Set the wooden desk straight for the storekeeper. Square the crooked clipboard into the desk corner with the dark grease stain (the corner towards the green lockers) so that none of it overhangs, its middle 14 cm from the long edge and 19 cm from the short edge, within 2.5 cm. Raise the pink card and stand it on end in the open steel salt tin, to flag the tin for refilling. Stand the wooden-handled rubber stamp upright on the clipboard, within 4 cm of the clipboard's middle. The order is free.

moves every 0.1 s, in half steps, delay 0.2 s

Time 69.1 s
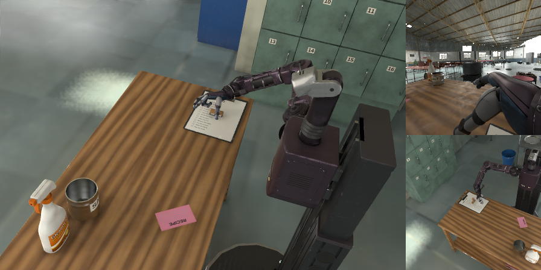C542 R530750559464560428408463515081t513489603i519589604m506589606r492534556l482533550e618699567

R499500496
R489500476505490505500
R477498452511476510500
R468500436514468515500
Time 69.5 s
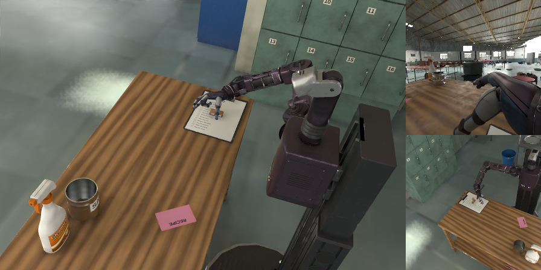C542 R530750559464560428408463515081t513489603i519589604m506589606r492534556l482533550e618699567

R467500432514466515500
R469502432514466515500
R471502429516466514500
R472502429516466514500e453516502
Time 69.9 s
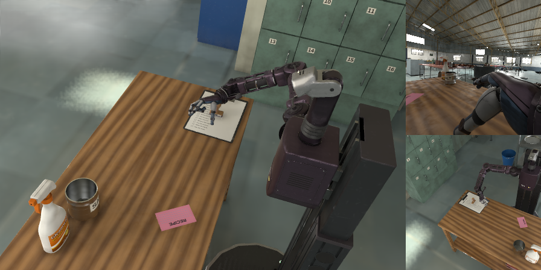C542 R525750548473563427411455494081t513489603i519589604m506589606r492534556l482533550e612703568

R474504428516466514500
R474504428514466515500
R476508426514468515500
R476508426514468515500
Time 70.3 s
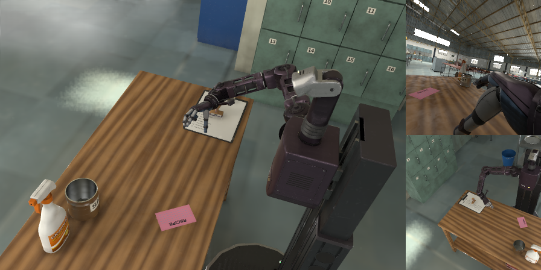C542 R519751534484569430421448467081t513489603i519589604m506589606r492534556l482533550e603707569

R478508425516466514500
R480508425516466514500
R482510424516468512500
R481510422514468515500
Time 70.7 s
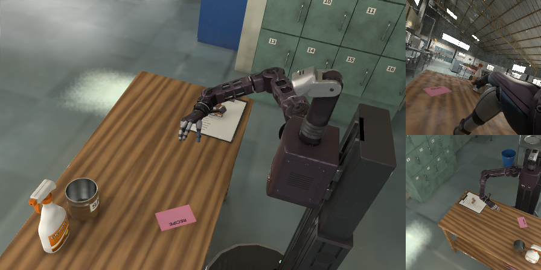C542 R515753521491574434434446448081t513489603i519589604m506589606r492534556l482533550e592711568

R483512422514466515500
R483512422514466515500
R483512422516466514500
R484512424516468514500
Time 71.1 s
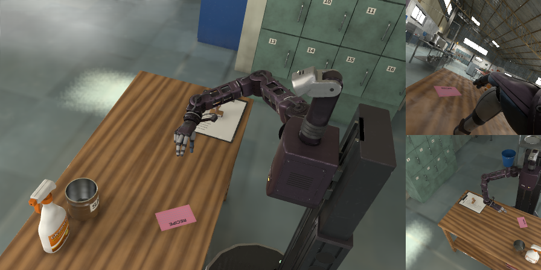C542 R511756504499582442458447426081t513489603i519589604m506589606r492534556l482533550e579713564

R485512421516468514500e426496464
R485512421514468515500e427494460
R485512421514466515500
R485526423514468515500
